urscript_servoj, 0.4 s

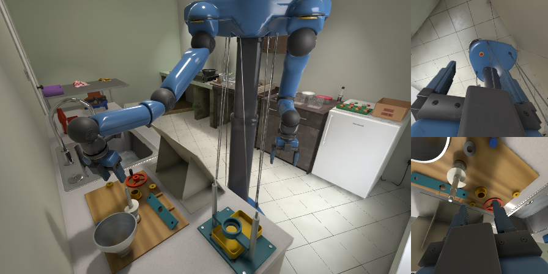R joints 20 52 45 -6 -112 -23, 609 -431 193, -28 -1 -96, 3 -100 0, 52. L joints -4 -38 136 0 -92 4, 226 205 77, 10 0 -99, 0 -100 0, 94. Torso joints 845. Base. Camera 1078 6 634, -87 -19 -46, -21 98 -2
servoj([0.3452, 0.9081, 0.7862, -0.1120, -1.9570, -0.4006]) # right
rq_move(114) # right
servoj([-0.0748, -0.6677, 2.3786, -0.0032, -1.6101, 0.0743]) # left
rq_move(0) # left
set_torso([0.845])
set_base([0.000, 0.000, 0.0000])

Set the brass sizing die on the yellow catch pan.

servoj([0.4005, 0.8248, 0.6938, -0.1214, -1.9100, -0.2964]) # right
servoj([-0.0737, -0.6677, 2.3782, -0.0032, -1.6099, 0.0732]) # left
